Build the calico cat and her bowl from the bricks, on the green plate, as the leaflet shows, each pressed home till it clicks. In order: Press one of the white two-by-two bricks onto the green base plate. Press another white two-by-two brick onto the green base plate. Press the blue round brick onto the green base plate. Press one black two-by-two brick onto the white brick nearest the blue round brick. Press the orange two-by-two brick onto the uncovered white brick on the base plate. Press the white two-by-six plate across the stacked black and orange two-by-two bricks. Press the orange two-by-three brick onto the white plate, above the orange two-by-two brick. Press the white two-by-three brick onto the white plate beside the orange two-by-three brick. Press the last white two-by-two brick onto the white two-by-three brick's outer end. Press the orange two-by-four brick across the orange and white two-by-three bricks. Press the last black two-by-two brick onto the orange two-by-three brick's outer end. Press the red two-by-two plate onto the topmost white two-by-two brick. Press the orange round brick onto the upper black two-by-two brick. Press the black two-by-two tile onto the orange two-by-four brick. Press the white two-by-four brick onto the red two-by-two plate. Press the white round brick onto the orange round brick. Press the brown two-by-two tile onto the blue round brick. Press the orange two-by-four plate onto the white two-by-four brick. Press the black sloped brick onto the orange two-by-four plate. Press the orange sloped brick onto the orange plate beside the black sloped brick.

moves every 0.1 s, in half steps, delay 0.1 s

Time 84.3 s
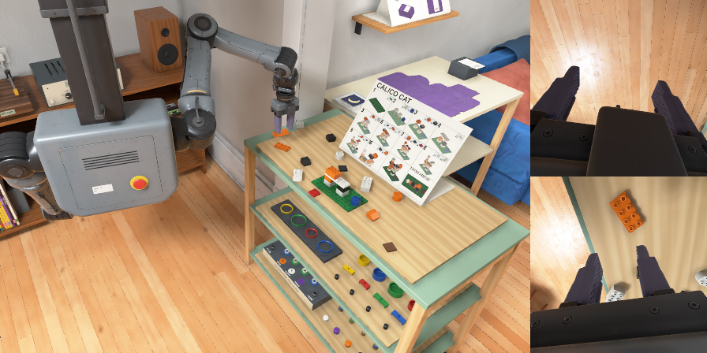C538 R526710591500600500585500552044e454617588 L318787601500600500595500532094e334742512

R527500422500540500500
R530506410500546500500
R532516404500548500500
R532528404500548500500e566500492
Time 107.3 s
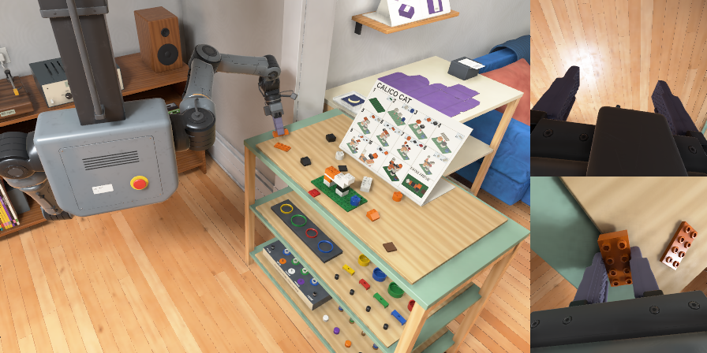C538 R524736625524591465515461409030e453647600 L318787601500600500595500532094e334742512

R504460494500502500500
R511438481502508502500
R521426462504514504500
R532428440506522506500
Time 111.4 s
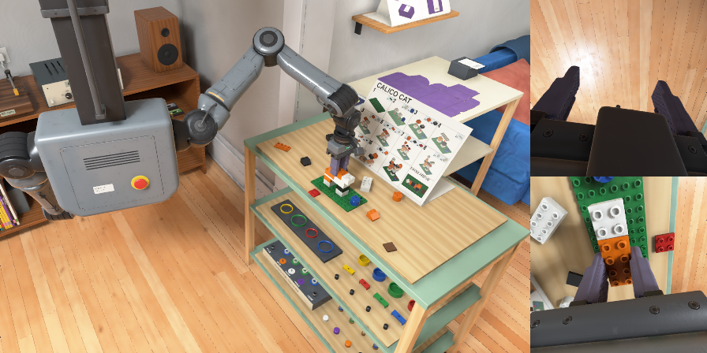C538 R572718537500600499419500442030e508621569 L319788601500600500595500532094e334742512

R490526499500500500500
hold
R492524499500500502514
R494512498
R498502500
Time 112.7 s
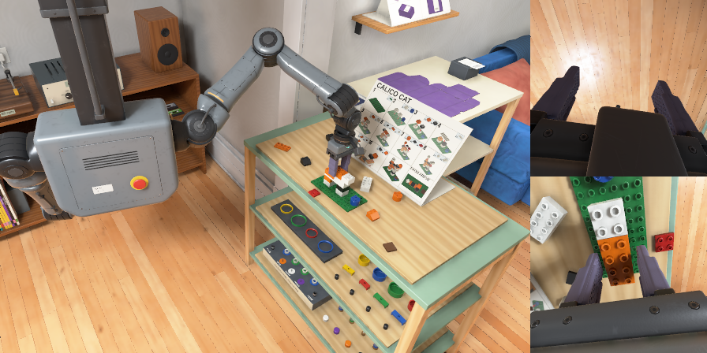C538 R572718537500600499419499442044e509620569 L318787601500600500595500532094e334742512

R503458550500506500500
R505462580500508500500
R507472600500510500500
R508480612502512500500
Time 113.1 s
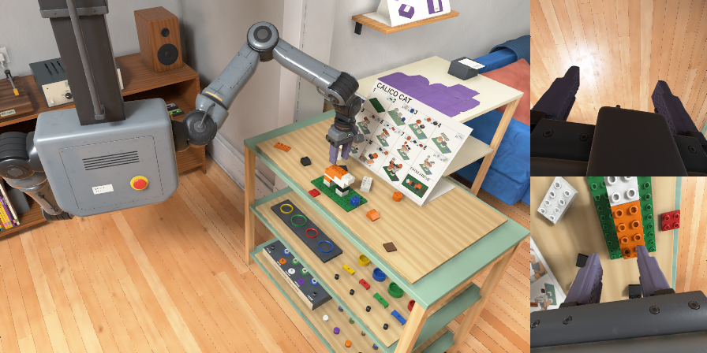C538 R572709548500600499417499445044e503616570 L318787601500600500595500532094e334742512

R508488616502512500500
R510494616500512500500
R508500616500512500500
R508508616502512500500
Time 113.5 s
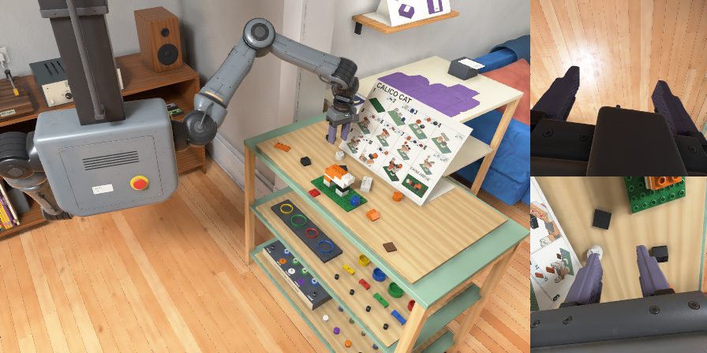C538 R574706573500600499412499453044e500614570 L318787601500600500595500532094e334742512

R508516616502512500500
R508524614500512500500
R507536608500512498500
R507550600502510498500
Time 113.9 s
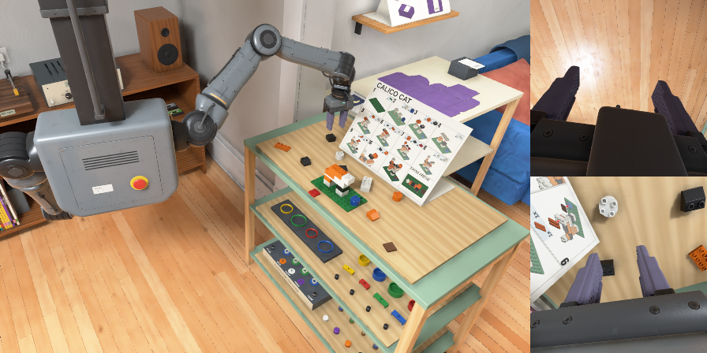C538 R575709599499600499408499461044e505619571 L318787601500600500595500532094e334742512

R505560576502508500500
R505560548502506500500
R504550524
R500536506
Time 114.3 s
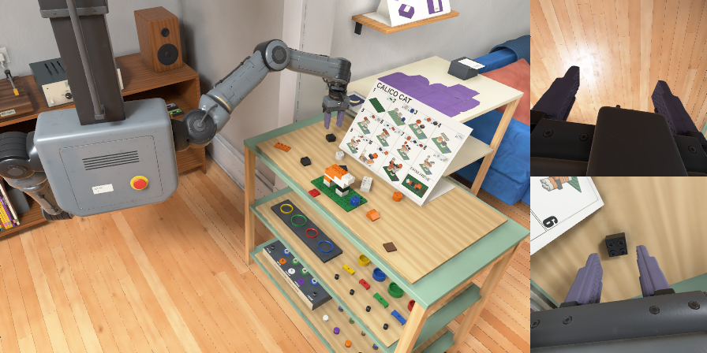C538 R576721617500600500405500467044e511631573 L318787601500600500595500532094e334742512

R500518502
hold
hold
hold
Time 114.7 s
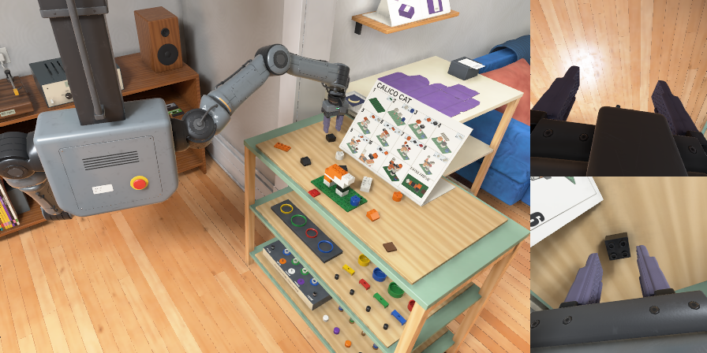C538 R577726618500600500405500467044e512633574 L318787601500600500595500532094e334742512

hold
R500514500
R500528500
R500534498
R498534500
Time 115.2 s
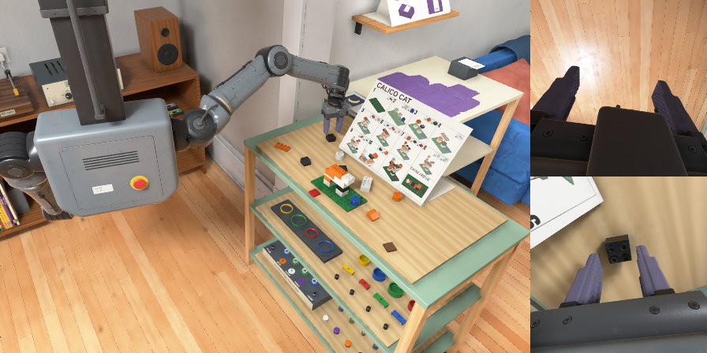C538 R577729618500600500405500467044e512635575 L318787601500600500595500532094e334742512

R500528500
R500518502
R500510500
hold
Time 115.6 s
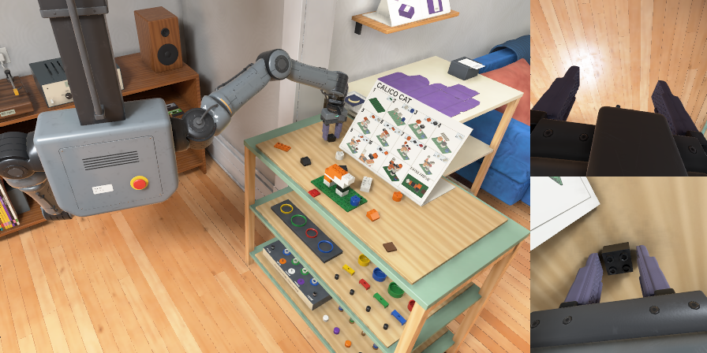C538 R576735618500600500405500467044e513638576 L318787601500600500595500532094e334742512

R500500500
R500500500500500500475
hold
hold
hold
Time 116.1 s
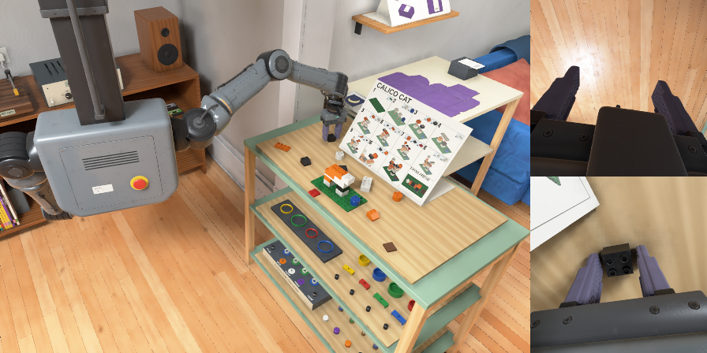C538 R576735618500600500405500467044e513639576 L318787601500600500595500532094e334742512

hold
hold
hold
hold
R500482498
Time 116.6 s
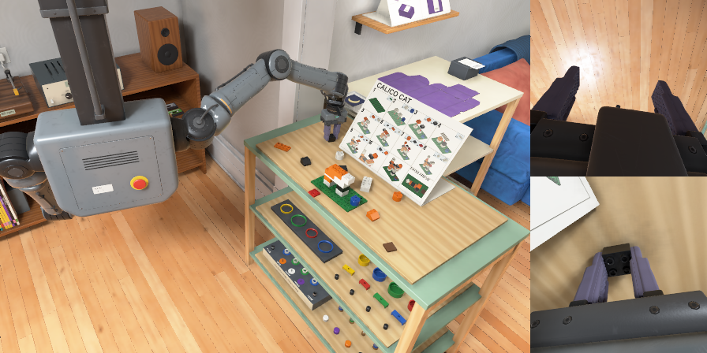C538 R576735618500600500405500467030e513639576 L318787601500600500595500532094e334742512

R500460494
R497440482498498500500
R493428462498496500500e478450494
R490428439500492500500
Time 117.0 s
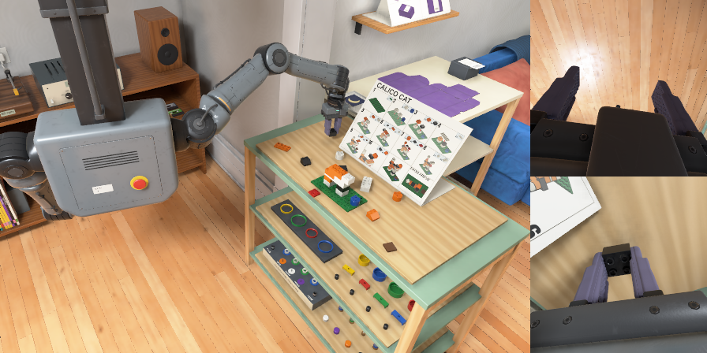C538 R576725615500600500406500466030e511633575 L318787601500600500595500532094e334742512

R487436421500490500500
R484448409500490502500
R483460401498488502500
R481470397498488500500
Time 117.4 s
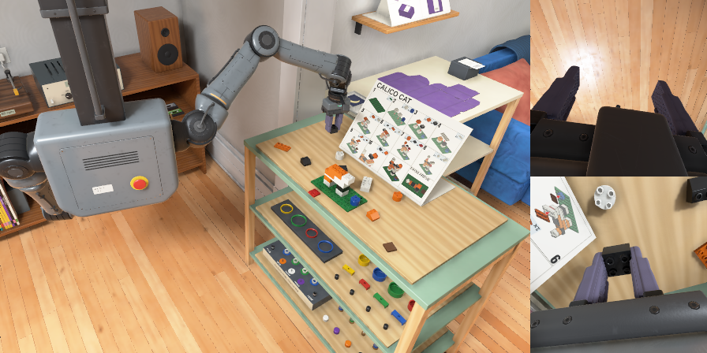C538 R573712596500600501409500459030e503620573 L318787601500600500595500532094e334742512

R481478395498488500500
R481484395498486502500
R481490395500486502500
R483496393500486500500
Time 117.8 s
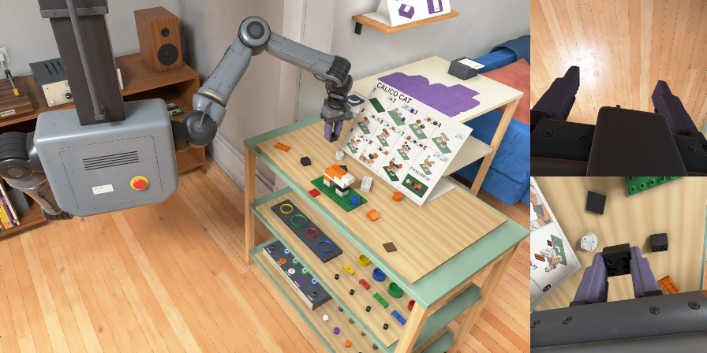C538 R569707573500600501413500450030e496614573 L318787601500600500595500532094e334742512

R483502395498488500500
R484508411498490500500
R487514431500492500500
R491518457500494500500
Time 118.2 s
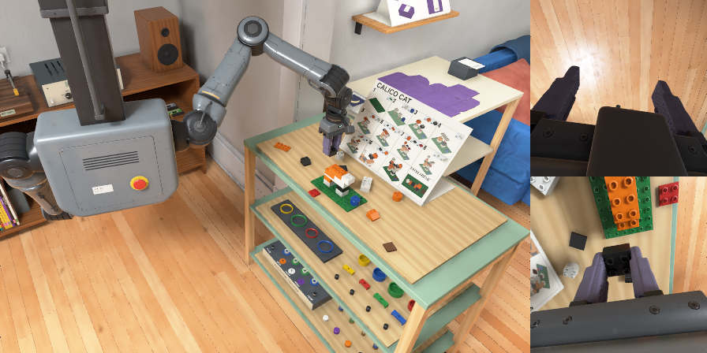C538 R565708552500600501418500443030e496614573 L318787601500600500595500532094e334742512

R497518478
R499512492
hold
hold
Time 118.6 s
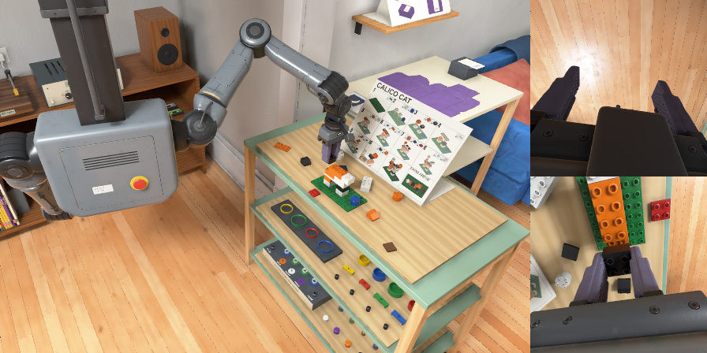C538 R565711547500600501419500441030e498615573 L318787601500600500595500532094e334742512

hold
R500510500
R500518500
R500522500
R502520498
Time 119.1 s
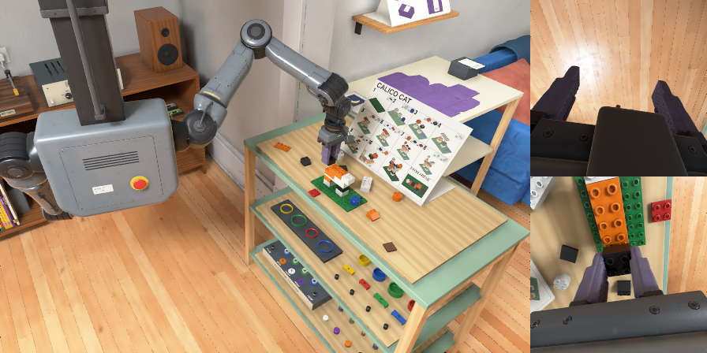C538 R564713547500600500419500441030e499616573 L318787601500600500595500532094e334742512

R502514498
R502508500
R500506500
R500508500
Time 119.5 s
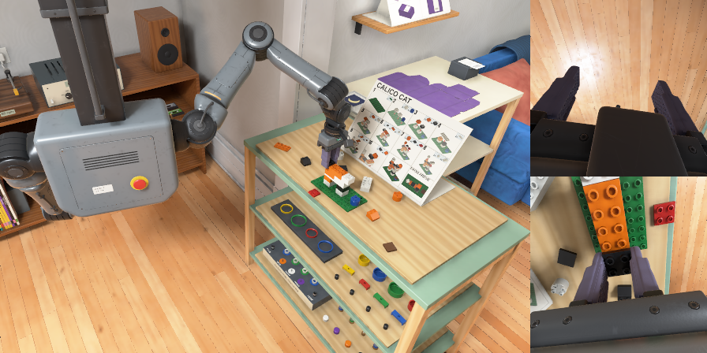C538 R565716547500600500419500441030e500618574 L318787601500600500595500532094e334742512

R498510500
R498512498
R498510498
hold
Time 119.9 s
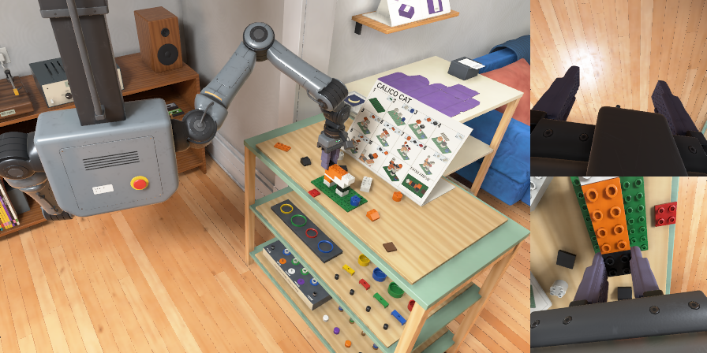C538 R565718547500600500419500441030e501618574 L318787601500600500595500532094e334742512

hold
R498504500500500500514
R500500500
hold
hold
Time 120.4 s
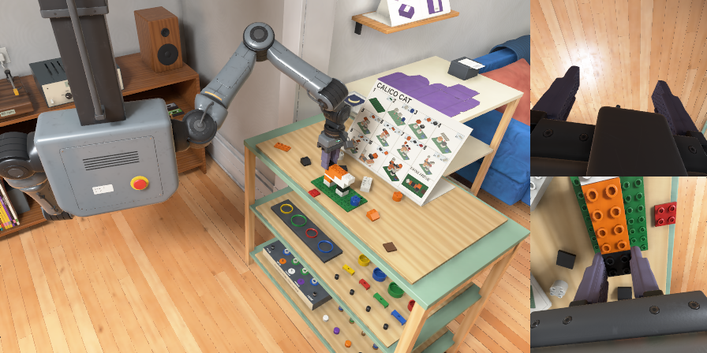C538 R565718547500600500419500441030e501618574 L318788601500600500595500532094e334742512

hold
hold
hold
hold
R498482502500498500500
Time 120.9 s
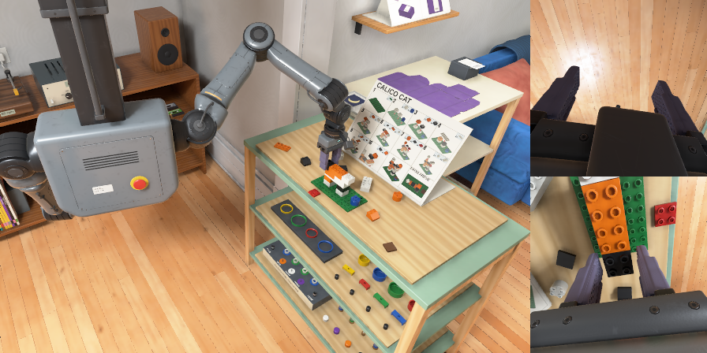C538 R565718547500600500419500441044e501618574 L318787601500600500595500532094e334742512

R496462504500496500500
R487444513500486500500
R475434522500474500500
R462444533500464502500
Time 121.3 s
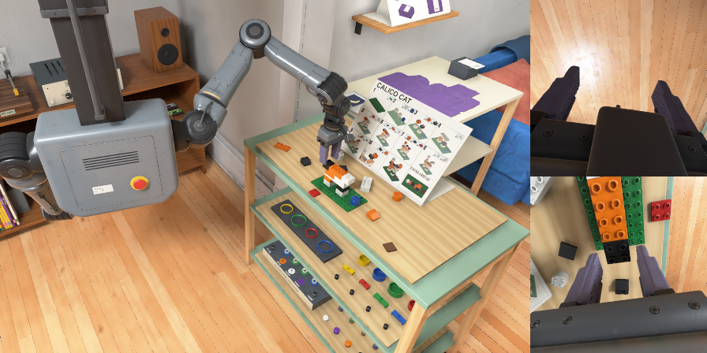C538 R563710548500600500422500437044e497615574 L318787601500600500595500532094e334742512

R453460539500456502500
R456478537500458500500
R466490530500466500500
R475500520500476500500e472492506
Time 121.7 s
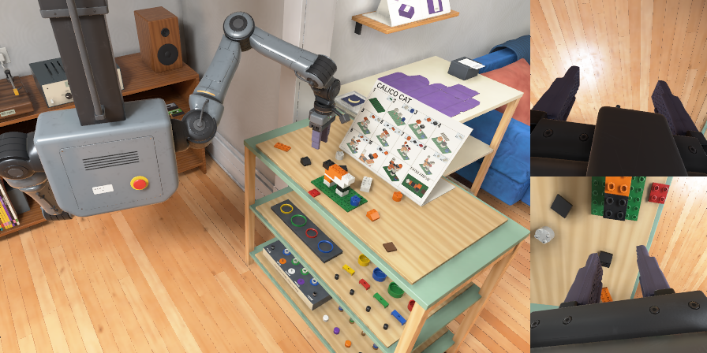C538 R554701556500600500445500417044e485612578 L318787601500600500595500532094e334742512

R485504511500484500500e484486497
R494504506e494492496
hold
R500500500
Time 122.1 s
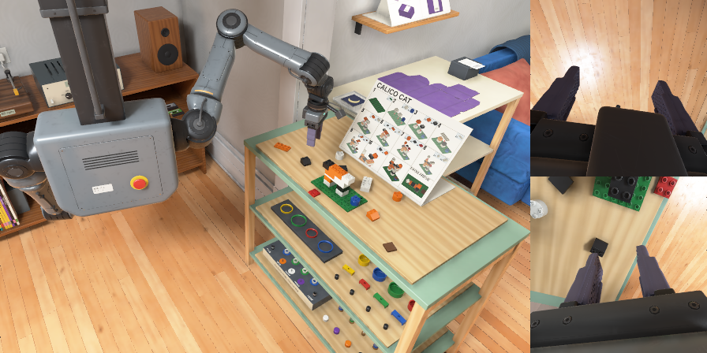C538 R551701559500600500456500410044e481611579 L318787601500600500595500532094e334742512

hold
B500500499
B497498491
B492496476
B487494460
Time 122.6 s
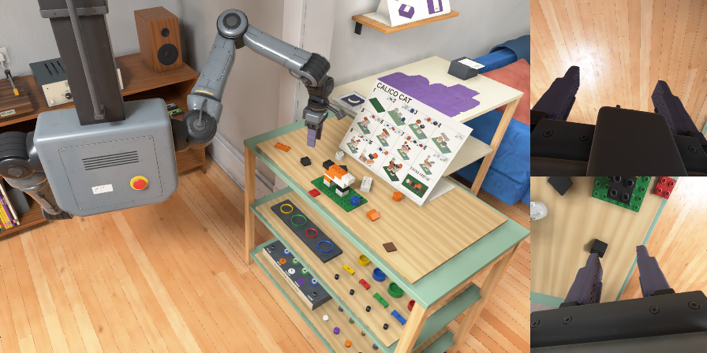C538 R551701558500600500455500411044e482611578 L319787602500600500595500531094e335742513

B483492447
B480491438
B478490434
B479490435
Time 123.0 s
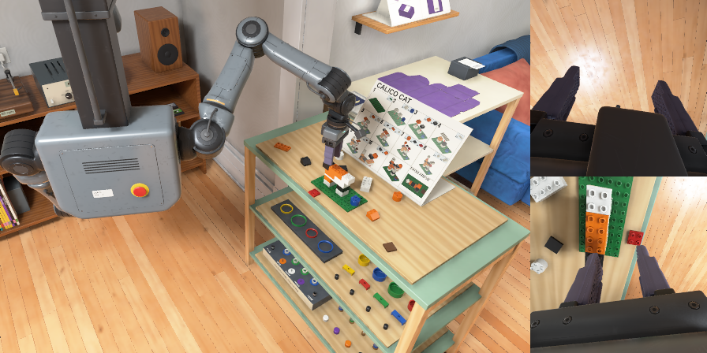C538 R566701528500600500442500419044e500611558 L343787607500600500599500516094e345742517

B481491440
B484493449
B488495462
B493497478
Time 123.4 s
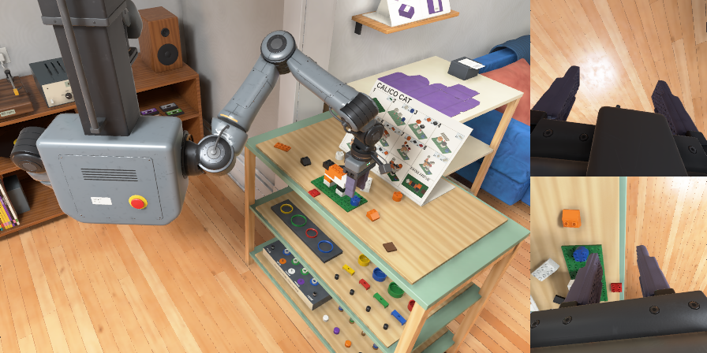C538 R577701489500600500428500431044e518610532 L373788608500600500600500497094e357742520

hold
hold
R493496515500490500500 B500500500
R488492525500478500500
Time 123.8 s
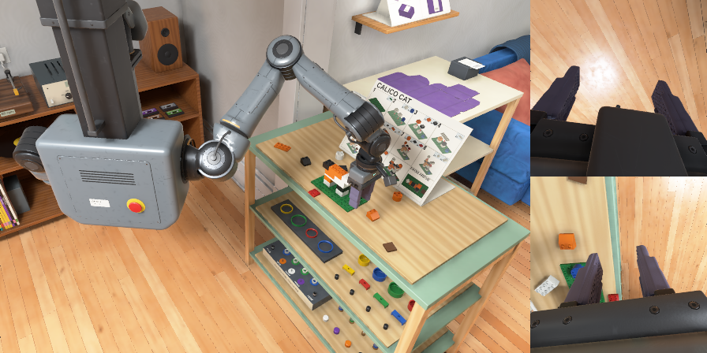C538 R578701481500600500425500434044e520610526 L378787608500600500600500493094e360742520

R480494537500466500500
R474498554500456500500
R466502566500450500500
R467504568500446500500e442490528
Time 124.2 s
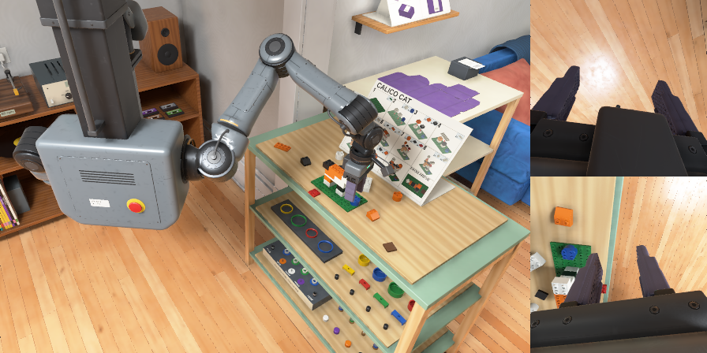C538 R574700489500600500444500417044e514611532 L379788608500600500600500493094e360742520

R467506568500442500500e441488522
R466508566500442500500
R467516568500444500500
R465520571500444500500
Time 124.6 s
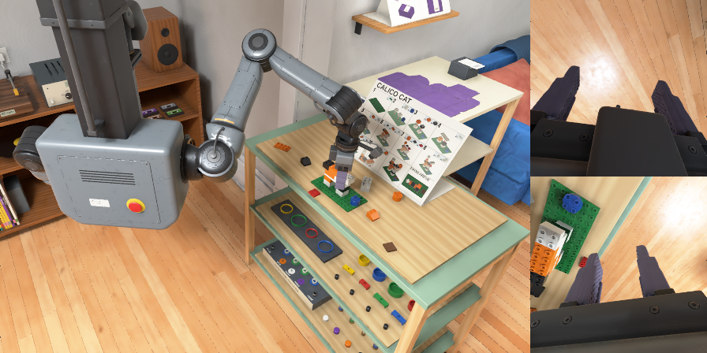C538 R566701504500600500484500401044e502612539 L379788608500600500600500493094e360742520

R465526569500444500500
R467534568500444500500
R467548568500444500500
R468560564502446500500
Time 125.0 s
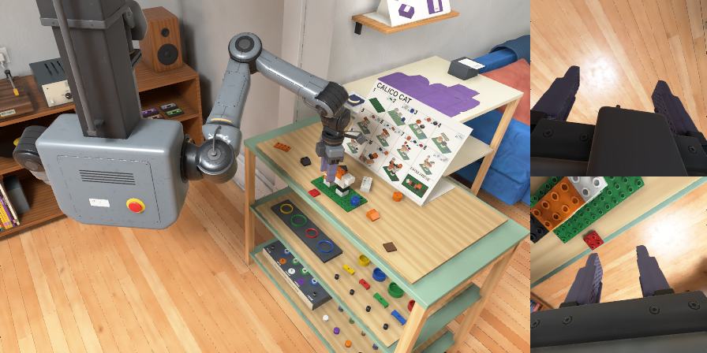C538 R558707520500600500528500404044e491618547 L378787608500600500600500493094e360742520

R475568548502460502500
R484566529500476500500
R493550515500488500500
R498532506
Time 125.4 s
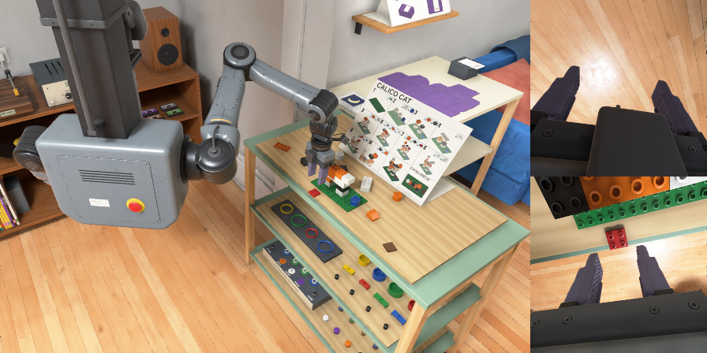C538 R552722531500600500556500417044e486628554 L378787608500600500600500493094e360742520

R500516502
hold
hold
R502514496e506502500
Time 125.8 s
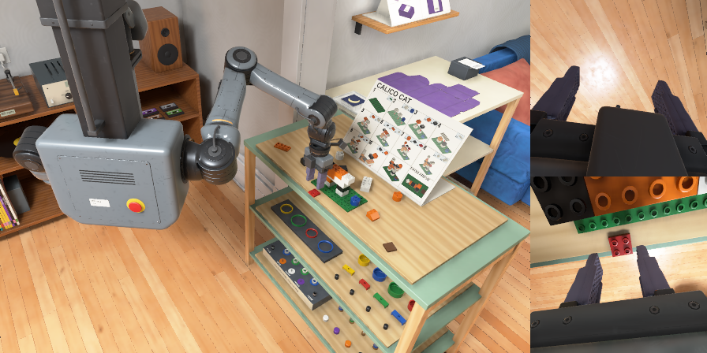C538 R552726532500600500558500418044e487631555 L379787608500600500600500493094e360742520

R504530494500498498500e510510503
R502536496e509520507
R500536498
R500530500
